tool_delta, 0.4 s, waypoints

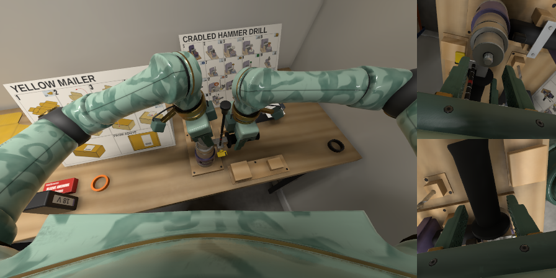R 86 424 255, -5 100 1, 23 2 -97, 55. L -3 371 235, 26 97 6, -22 0 98, 47. Base. Camera 551, 0 86 51, 100 0 0

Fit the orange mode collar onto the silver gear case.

R500500472500500501500 L514508488 B500500500
